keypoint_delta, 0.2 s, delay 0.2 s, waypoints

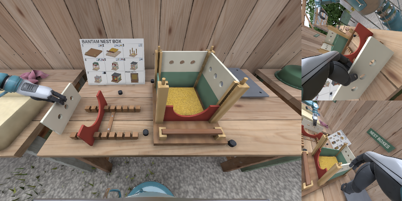R 399 123 200, -14 97 21, -54 -25 80, 58, tips 15 10 124, 23 83 126, 6 83 125. L -440 373 327, 6 95 31, -100 6 1, 3, tips 16 -39 123, 23 -57 125, 7 -57 124. Base. Head 0 48. Camera 494, 0 74 67, 100 0 0

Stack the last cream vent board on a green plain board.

R500500500503501495498499503t500500500i500500500m500500500 L500479499504499501495499501t502482492i498511496m499508495 B500499500
